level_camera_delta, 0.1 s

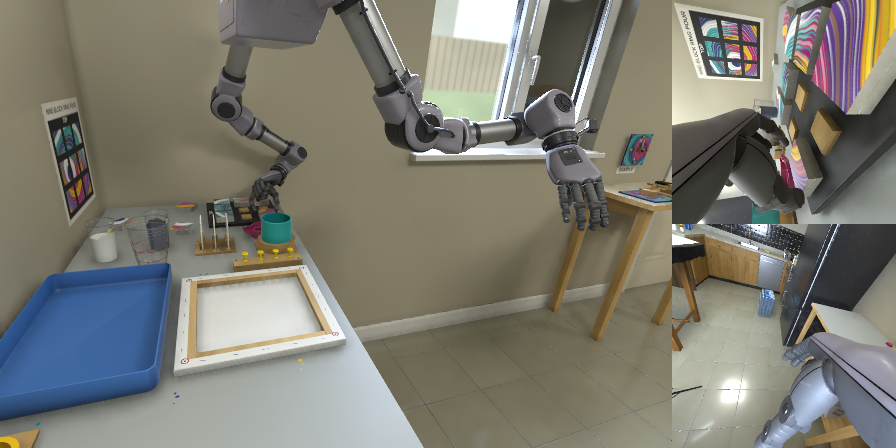R 525 222 705, 30 95 2, -9 5 -100, 96, tips 15 -12 123, 26 105 124, 5 106 125, -16 106 122, -40 102 103. L -223 427 1196, 24 66 -71, 91 10 41, 40, tips 15 -9 124, 24 -84 126, 5 -45 63, -12 -42 57, -28 -40 52. Base. Camera 474, 2 37 93, 100 -6 0

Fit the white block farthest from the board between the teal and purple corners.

R500500500 L474483492499505500504t500503500i501497500m500501508r500502506l500501505 B500500500
